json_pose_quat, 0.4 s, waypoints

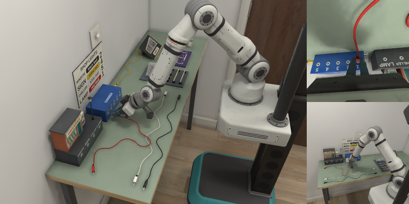R 626 241 52, 73 -4 -68, 6 100 0, 10. Camera 233 1211 971, 17 -75 -64, -97 -23 1
{"arm": {"position": [0.626, 0.241, 0.052], "rotation": [0.399, 0.028, 0.917, -0.012], "gripper": 0.010}}

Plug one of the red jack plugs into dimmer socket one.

{"arm": {"position": [0.641, 0.240, 0.052], "rotation": [0.399, 0.027, 0.916, -0.012], "gripper": 0.000}}
